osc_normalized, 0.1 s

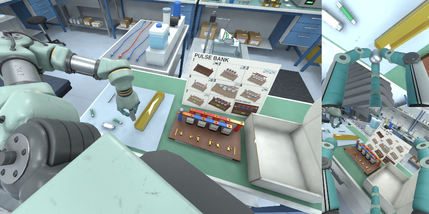R 279 -275 332, 52 84 -12, 84 -53 -11, 142, tips 0 -82 147, 71 41 147, -71 41 147. L 283 386 123, 0 2 -100, 100 6 0, 21, tips 0 18 146, 15 -9 146, -17 -9 145. Base. Head 39 51. Camera 82 48 637, 49 39 -78, 62 -78 0

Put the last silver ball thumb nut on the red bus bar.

[0.001, -0.002, -0.001, 0.000, 0.000, 0.000, -1.00, 0.000, 0.000, 0.000, 0.000, 0.000, 0.000, 0.000, 0.000, 0.000, 0.087, -0.123, 0.008, 0.002, 0.001, 0.191, 0.91, 0.000, 0.000, 0.000, 0.000, 0.000, 0.000, 0.000, 0.000, 0.000, 0.000, 0.000, 0.000, 0.000, 0.000]
